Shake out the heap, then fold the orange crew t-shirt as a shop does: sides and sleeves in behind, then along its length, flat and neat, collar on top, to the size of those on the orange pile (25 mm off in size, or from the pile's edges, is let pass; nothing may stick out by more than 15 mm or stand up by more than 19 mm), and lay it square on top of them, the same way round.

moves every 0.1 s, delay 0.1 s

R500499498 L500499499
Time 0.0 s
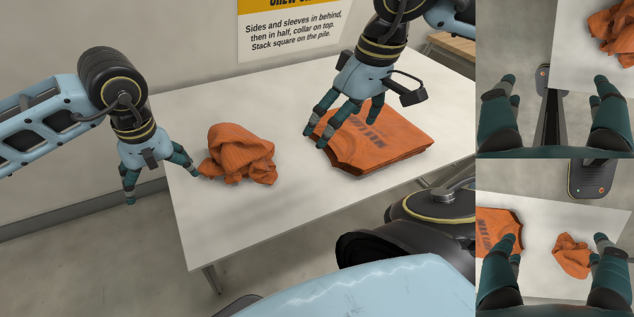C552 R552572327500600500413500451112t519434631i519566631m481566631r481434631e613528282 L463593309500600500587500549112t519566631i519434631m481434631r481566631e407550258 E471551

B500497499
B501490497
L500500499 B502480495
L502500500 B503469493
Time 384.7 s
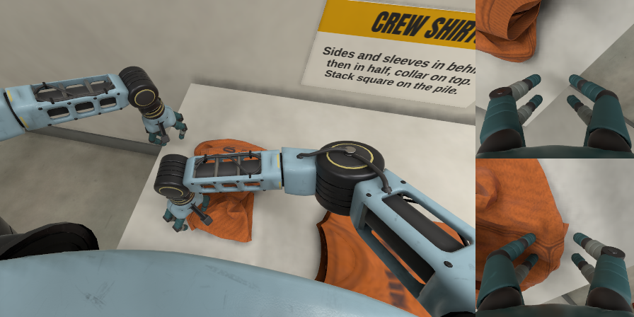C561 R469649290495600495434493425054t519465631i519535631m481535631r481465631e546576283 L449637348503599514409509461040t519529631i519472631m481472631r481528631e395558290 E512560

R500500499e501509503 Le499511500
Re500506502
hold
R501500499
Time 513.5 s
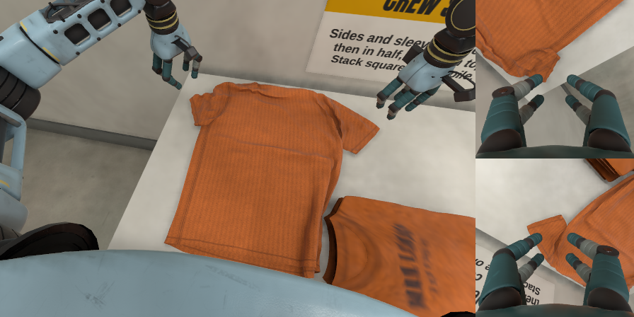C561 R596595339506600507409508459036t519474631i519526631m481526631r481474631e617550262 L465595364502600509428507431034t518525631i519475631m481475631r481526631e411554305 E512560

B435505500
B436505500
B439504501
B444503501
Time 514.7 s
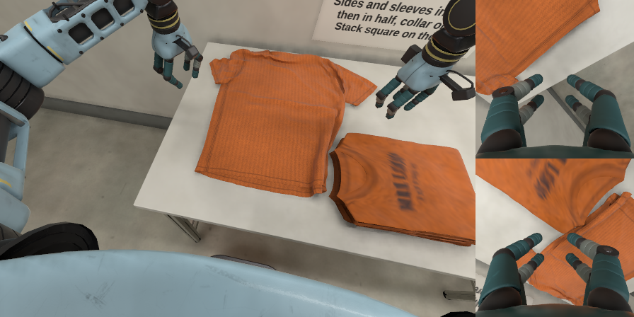C561 R596596340505600507409508459036t519474631i519526631m481526631r481474631e616550264 L465596366502600508428507431034t518525631i519475631m481475631r481526631e412554306 E512560

L499498496
hold
hold
hold
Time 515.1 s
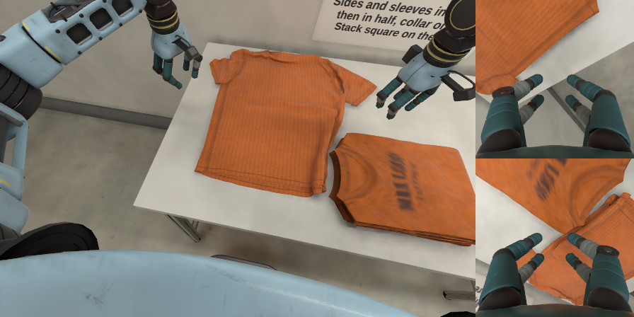C561 R596595340506600507409508459036t519474631i519526631m481526631r481474631e617550264 L465595366502600509428507431034t518525631i519475631m481475631r481526631e412554306 E512560

hold
hold
R493500496500497500500 L501501494500498500500
R484502493500493500500 L503504489500496500500
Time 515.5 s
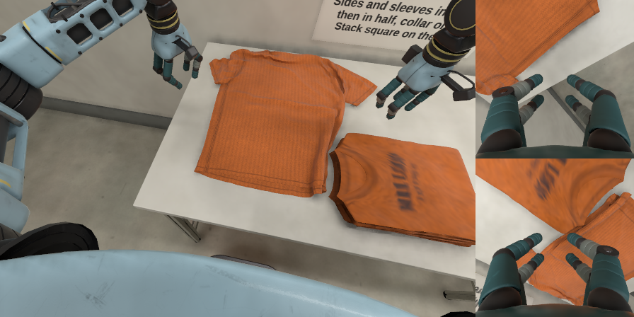C561 R596595340505600507409508459036t519474631i519526631m481526631r481474631e617550264 L465595365502600509428507431034t518525631i519475631m481475631r481526631e412554306 E512560

R473506489499488500500 L505509482499493500500
R466509486499484500500 L507512477499491499500
R462512484498482501500 L508516474498489499500
R461515483498481501500 L508518473498489499500
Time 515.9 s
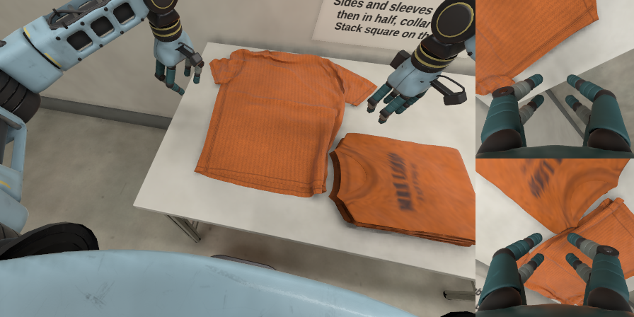C561 R589597337505600507414508449036t519474631i519526631m481526631r481474631e617551264 L467598361501600508433507426034t518525631i519475631m481475631r481526631e410556305 E512560

R461518483498480501500 L508520473498489500500
R462519483498480501500 L509521473498489500500
R464521483498480501500 L509523473498489499500
R465523483498481501500 L509524474498488499500
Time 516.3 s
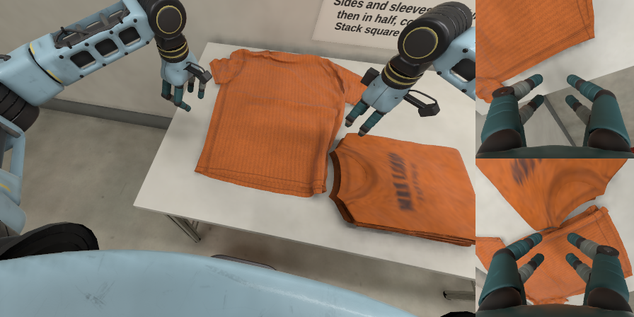C561 R576602332503600506428506431036t519474631i519526631m481526631r481474631e616554265 L470604352501600507443506418034t518525631i519475631m481475631r481526631e408559303 E512560

R466524483499481501500 L508526474498488499500
R467525483499481501500 L508526475498489499500
R469527483499481501500e492509507 L509527474498489499500
R469528483498481500500 L509529474498489500500
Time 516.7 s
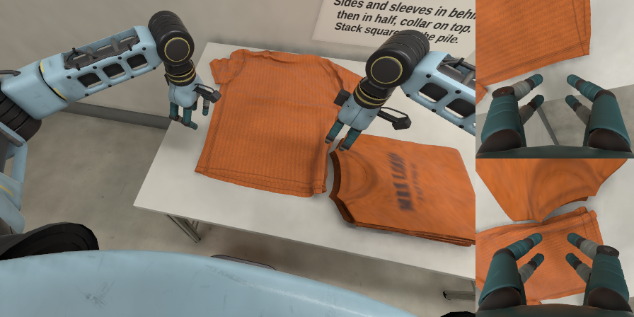C561 R565610327501600505445505417036t519474631i519526631m481526631r481474631e614558266 L473613344501600505454505411034t518525631i519475631m481475631r481526631e407563301 E512560

R469531483498483500500 L510531472498488500500
R469535482498484501500 L510534472498488500500
R471539483498484501500 L510537473498488500500
R475542484498485501500 L509539476498488500500e504515497
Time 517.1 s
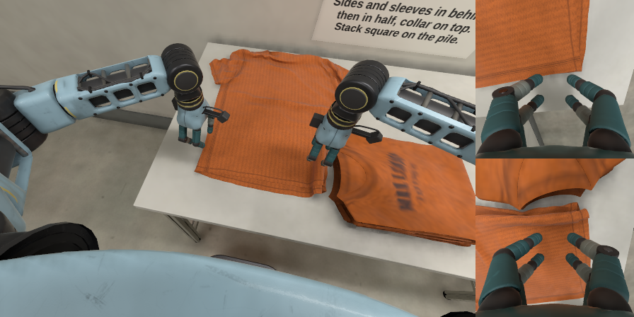C561 R554621322501600502463503407036t519474631i519526631m481526631r481474631e611562269 L476623336500600503467503406034t518525631i519475631m481475631r481526631e407567300 E512560

R482544489499487500500 L506540483498490500500
R490544492499490500500 L504539490498492500500
R496539496 L502534495
R499531498 L501526498500498499500
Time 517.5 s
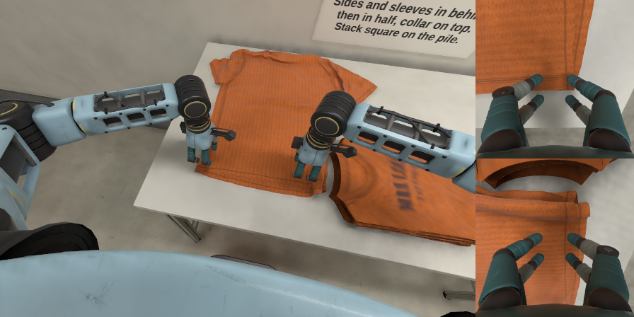C561 R548635318500600500478500402036t519474631i519526631m481526631r481474631e607568271 L479636329499600500478500402034t518525631i519475631m481475631r481526631e409572299 E512560

R500519499 L500516498
hold
hold
R500500499 L500500499
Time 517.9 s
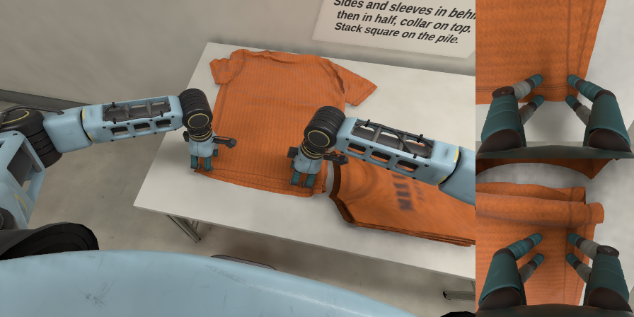C561 R547644317500600500480500402036t519474631i519526631m481526631r481474631e605571270 L479643329500600500480500402034t518525631i519475631m481475631r481526631e410575298 E512560

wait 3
L500500499
R500500499 L500501499
hold
L500502499
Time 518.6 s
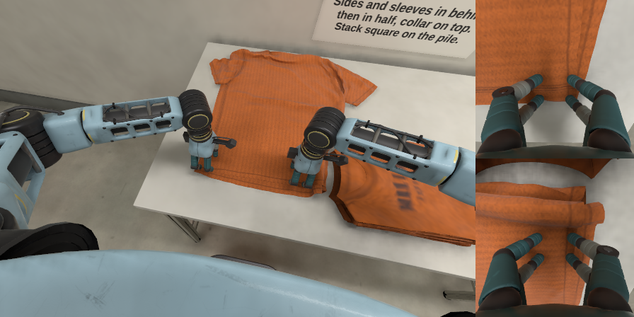C561 R547644317500600500480500402036t519474631i519526631m481526631r481474631e605571270 L479644329500600500480500402034t518525631i519475631m481474631r481526631e410575298 E512560

R499501498 L499502499
R497501497 L498503498
R495500496 L495503498
R493500494500501500500 L493502497500501500500
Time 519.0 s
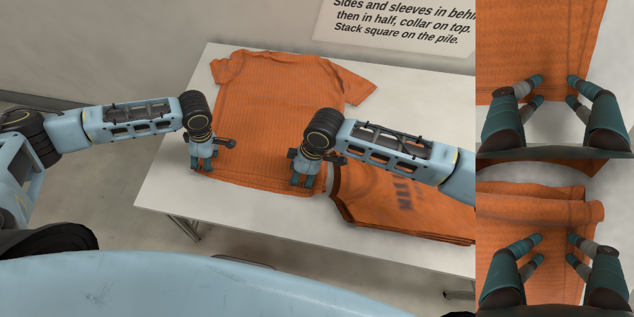C561 R547644317500600500480500402035t519474631i519526631m481525631r481474631e605572270 L478644329500600500480500402034t518525631i519475631m481474631r481525631e410575298 E512560

R490501493 L490502496
R487501491500502500500 L487502494500502501500
R485501489500502500500 L485502493500502501500
R483501487500503500500i500500501 L483502493500503500500t500501500r500501501
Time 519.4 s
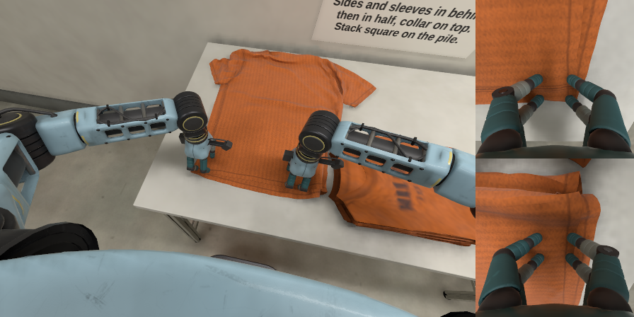C561 R544644315500600500479500402035t519474631i519526631m481525631r481474631e604572271 L476644328500600500479500402034t518525631i519475631m481474631r481525631e407575297 E512560

R482501486 L482502493i500500499
R481501486500503500500 L482502492500503500500
R481501486 L482502492i500499499
R481501486500503500500m500501500 L482502492500503501500i500499500
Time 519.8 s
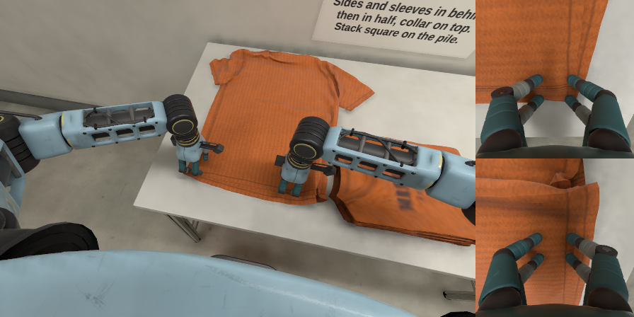C561 R538644311500600500476500403034t519474631i519525631m481525631r481474631e602574272 L470644326501600501476501403034t518525631i519475631m481474631r481524631e403573294 E512560

R481501486t500501500 L482502492
R481501486500503500500 L482502492500503500500i500500501r500503501
R480501486500503500500 L481502492500503500500
R481501486500503500500 L481502492t501502501
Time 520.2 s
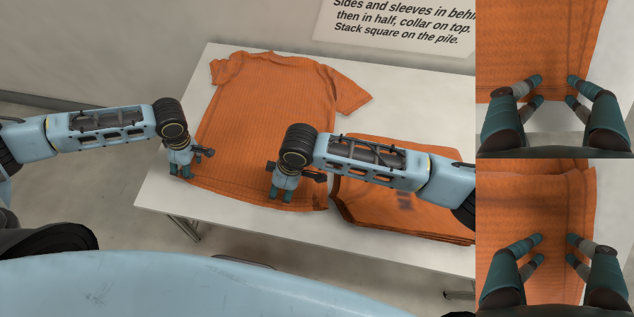C561 R532644307500600501473501404034t519475631i519525631m481525631r481474631e600575273 L465644324500600501473501404035t518525631i519474631m481474631r481525631e399571291 E512560

R481501486500503500500 L482502492500503500500i500501500
R482501486i500502500 L483502493
R482501487500502500500 L483502493500503500500t500501500r500503500
R483501487500502500500m500502500 L484502493
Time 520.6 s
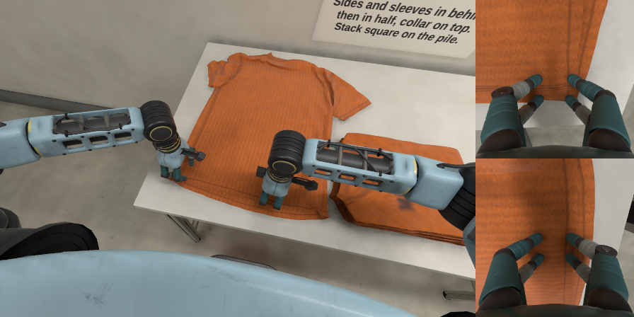C561 R526644302500600500470501405034t519475631i519525631m481525631r481474631e596577275 L459644322500600501470501405035t519526631i519474631m481474631r481525631e394569287 E512560

R485501489500502501500 L485502493500502500500
R487501490500502501500 L487502494500502500500t499501500
R490501491 L490501495
R492501493500501500500t500500501m500501501 L492502496
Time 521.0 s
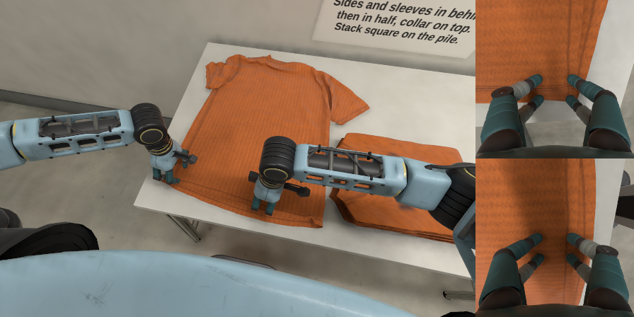C561 R521644299500600501468500405034t519475631i519525631m481526631r481474631e593579275 L455644320501600501468501405035t519526631i519474631m481474631r481526631e391566284 E512560

Li500501500
Rm500500501
Rt499500500 Lr500502501
hold
R500501499t500500499
Rt500500499
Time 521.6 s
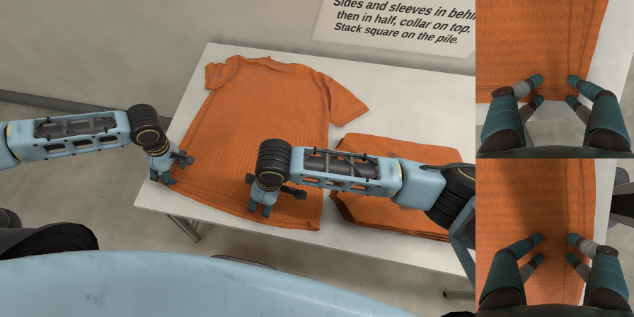C561 R519644298500600500467500406035t518474631i519526631m481526631r481474631e592580276 L453644319500600500467501406035t518526631i519475631m481474631r481526631e390565283 E512560

hold
R498501500500501500500 L497501500500501500500
R496501500 L495501501
R492501501500502500500i500501501m500500499 L492502504500501500500r500501501
R489501501 L490502506500502500500
R487501502500502500500 L488501507
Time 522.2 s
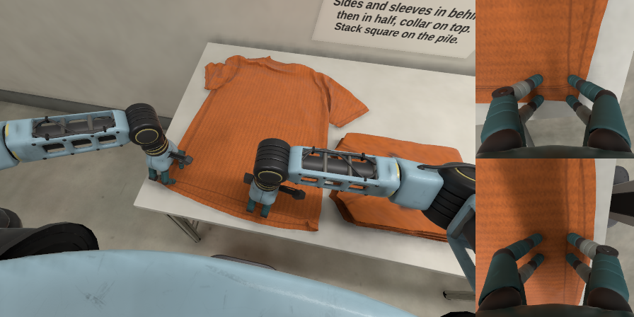C561 R518644298500600500466500406035t518474631i519526631m481526631r481474631e591580276 L452644320500600500466500406035t518526631i519475631m481474631r481526631e390565283 E512560

R486501503500502500500t501500500 L487502508500503500500i500499500
R487501503500502500500 L488502507t500499500
R489501502500502500500i500501500 L490501506
R492501501m500500501 L493501504
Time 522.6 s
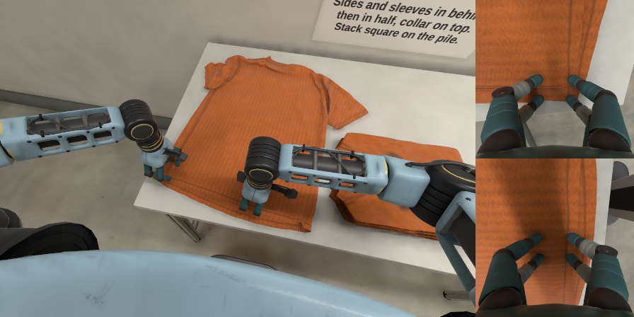C561 R514644299500600500464500407035t519474631i519526631m481526631r481475631e587581278 L449644322500600500464500407035t518526631i519475631m481475631r481526632e389564282 E512560

R496501500 L496502502501501500500t501500501r500501500
Lr500500499
Rt499500501
L500502500500500500500
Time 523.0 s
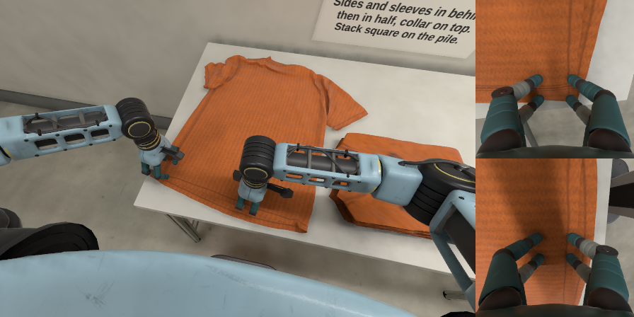C561 R512644299500600500463500407035t519474631i519526631m481526631r481475631e585581279 L447644324500600500463500407035t519526632i519475631m481475631r481526631e388564281 E512560

hold
hold
Lt499500499
R500495500 L500496499r500500501
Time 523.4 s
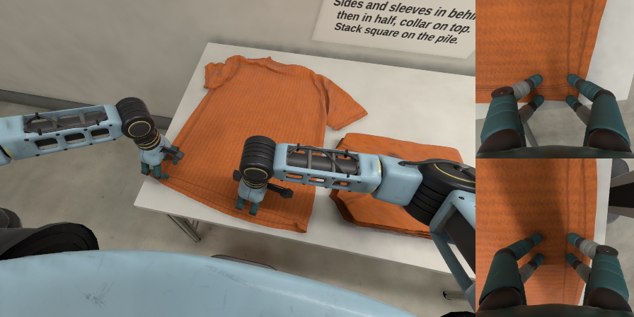C561 R512644299500600500463500407035t518474632i519526631m481525631r481475631e585581279 L447644324500600500463500407035t519526632i519474631m481475631r481526631e389564282 E512560

R500486500i500500499r500499500 L500486499
R501474500500502500500i500499500 L500474499501499500500
R503463499500505500500i500499500r500499500 L502463498500497500500
R509459500501509500500t500500499r500501500 L506460495500493501500
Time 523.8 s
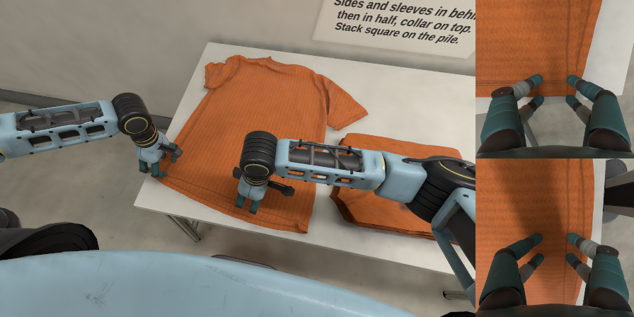C561 R512639299500600500462500407035t518474632i519526631m481526631r481474631e586580279 L447639323501600500463500407035t518525631i519474631m481475631r481526631e388562280 E512560

R519459501500513500500 L513461492500490501500
R531462504500517500500 L521465488500487501500
R543465506500519500500 L529469485500485500500
R552469508500520499500 L535472481500485500500
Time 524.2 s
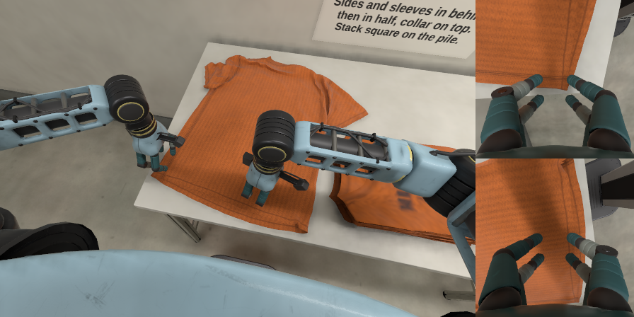C561 R519625300499600501448500414035t518474631i519525631m481526631r481475631e591575279 L452627321500600501474500403035t518525631i519474631m481475631r481526632e387559281 E512560

R559472509500520499500 L538476478500485500500
R562477509499520499500r500499500 L538480477500485500500
R561482509499520500500 L537485478500485500500
R559488509500520500500 L534490479499486500500e522509523
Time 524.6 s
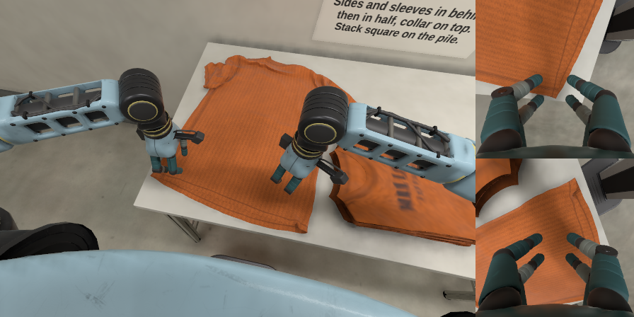C561 R537617303500600501431500428035t518474631i519525631m481526631r481475631e604570272 L463619314500600501492501400035t518525631i519474631m481475631r481526632e391562286 E512560

R555493508500520499500 L531494480499488500500e522510521
R552496507500520499500 L528496482500490500500
R549498507500520499500 L526498482500491500500
R549498507500520499500 L525498482500492500500
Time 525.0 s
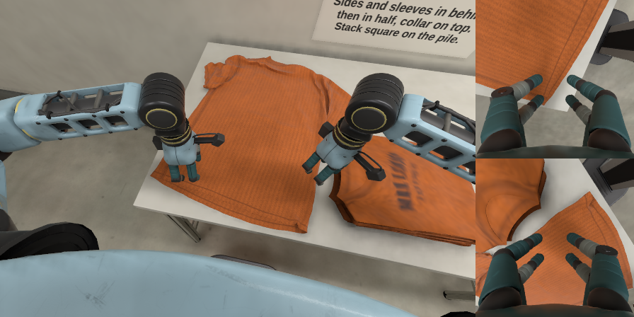C561 R555614307500600500416500446035t518474631i519525631m481526631r481474631e615567262 L474617308499600500505500400035t518525631i519474631m481475631r481526632e398565293 E512560

R549498506500520499500 L525498482500492500500
R549498506500520500500 L525498482500492499500
R549499507500519500500 L524498482500492499500
R548499507500519500500 L523499482500492499500
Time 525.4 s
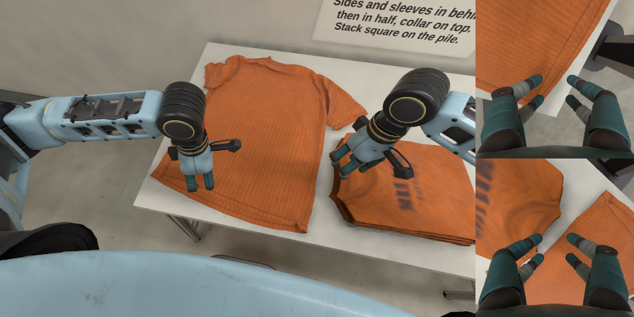C561 R571614309500600500406500466035t518474631i519525631m481526631r481474631e621564253 L482616303499600500515500401035t518525631i519474631m481475631r481526632e406569298 E512560

R548499507500519499500 L523499483500492500500
R548498506500520499500 L522499483500492500500
R548498506500520499500 L521499483500492500500
R549499506500520499500 L521499482500492500500e524504511
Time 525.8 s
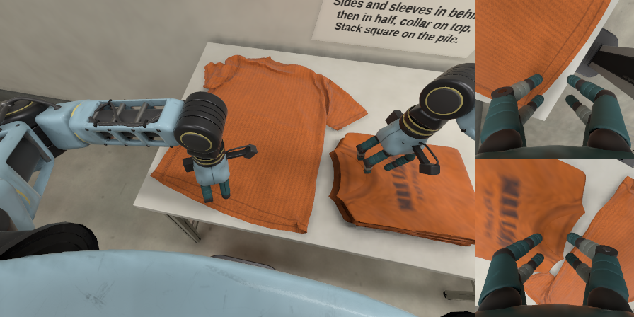C561 R587613312500600500401500488035t518474631i519525631m481526631r481474631e625561246 L490616297499600500524501403035t518525631i519474631m481475631r481526632e414573302 E512560

R549499506500520499500 L520499482500491499500e524498511
R548499507501520499500 L520499483500492499500e524495512
R548499507501520499500e503493494 L519499483500492499500e523495511
R544499506501518499500 L516500485499493500500e522495509
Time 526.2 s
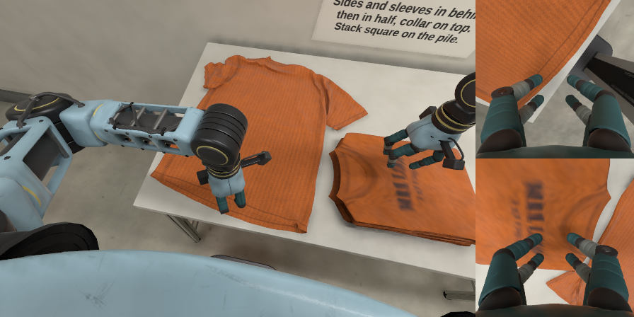C561 R603613314500600500401500511035t518474631i519525631m481526631r481474631e626559242 L497616292499600501533501406035t518525631i519474631m481475631r481526632e422573306 E512560

R537499504500515499500 L513500487499493500500e517494508
R525499502500510500500 L508500491e512494505
R513499501
hold
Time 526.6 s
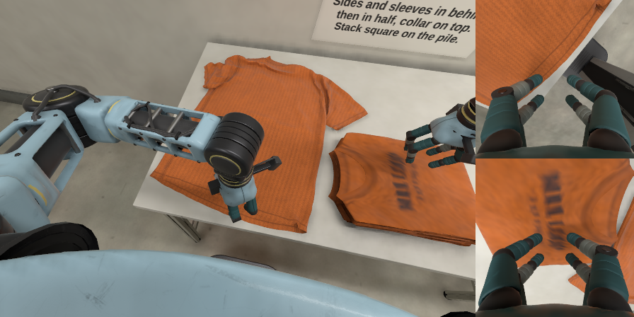C561 R615613316500600500404500527035t518474631i519525631m481526631r481474631e627558240 L501616288499600500540500408035t518525631i519474631m481475631r481526632e428572309 E512560

hold
L499499499
hold
hold
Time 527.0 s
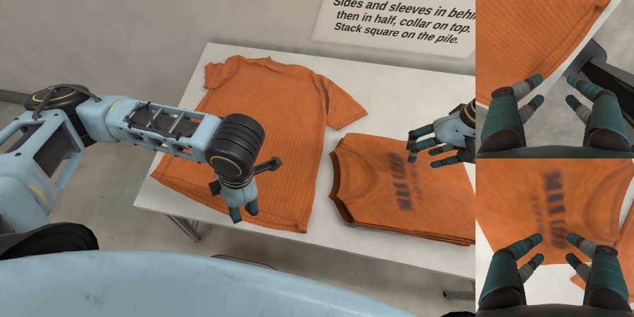C561 R616613316500600500404500528035t518474631i519525631m481526631r481474631e627557240 L501616288499600500540500408035t518525631i519474631m481475631r481526632e429571309 E512560

L499500499 B500496505
B500488514
B500479524
B501471534
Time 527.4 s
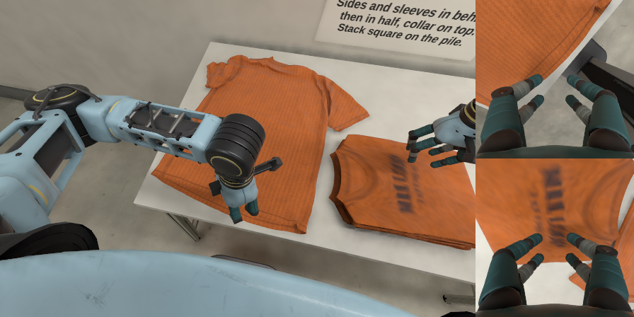C561 R617613316500600500404500528035t518474631i519525631m481526631r481474631e627557239 L502616288500600500540500408035t518525631i519474631m481475631r481526632e430571310 E512560

B501463543
B502455551
B502449558
B503445565
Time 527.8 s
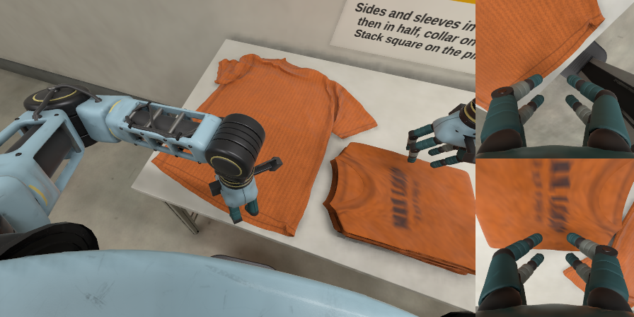C561 R616613316500600500404500528035t518474631i519525631m481526631r481474631e625558238 L501616288500600500540500408035t518525631i519474631m481475631r481526632e429571311 E512560

B503441570
B504437573
B504435575
B504435576
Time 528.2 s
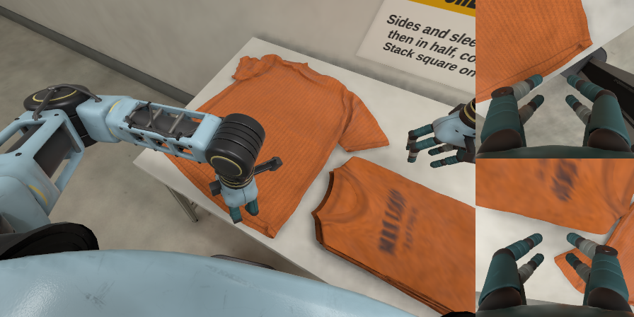C561 R616613316500600500404500528035t518474631i519525631m481526631r481474631e624558238 L501616288499600500540500408035t518525631i519474631m481475631r481526632e428571312 E512560

B504436575
B504438572
B503441569
B503445564
